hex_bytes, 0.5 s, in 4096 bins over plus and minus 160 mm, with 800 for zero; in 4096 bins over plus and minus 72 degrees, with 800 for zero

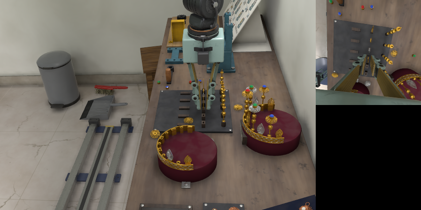R 96 678 981, 0 100 0, 99 0 -11, 18. Camera 730, -5 57 82, 100 8 0

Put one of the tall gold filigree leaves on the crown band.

7F88038037FA7FC800FFF
